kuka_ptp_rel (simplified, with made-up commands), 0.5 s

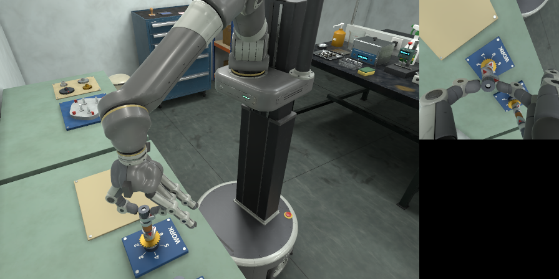R joints -40 50 -31 82 11 65 -149, 662 217 1001, 0 0 -100, -67 74 0, 29, tips 0 -29 157, 30 117 163, 0 24 159, -30 122 159. Torso joints 862. Base. Camera 848 678 1551, -54 -62 -58, -75 66 -1

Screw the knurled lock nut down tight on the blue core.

GRIP(8.9)
SET_thumb({thumb_x 0.0, thumb_y 6.6, thumb_z -2.1})
SET_index({index_x 0.0, index_y -1.8, index_z 2.1})
SET_middle({middle_x 0.0, middle_y -12.0, middle_z -3.2})
SET_ring({ring_x 0.0, ring_y -4.3, ring_z 4.3})
